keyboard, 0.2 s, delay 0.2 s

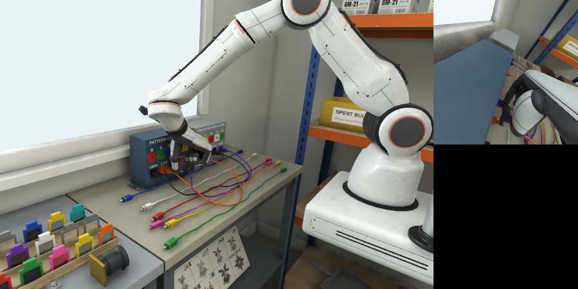R -89 385 899, -12 99 11, 67 0 74, 0, tips 23 55 154, 27 76 157, 9 62 97, -14 59 86, -30 57 78. Base. Camera 427, 2 30 95, 100 -6 0

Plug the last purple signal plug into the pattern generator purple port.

-
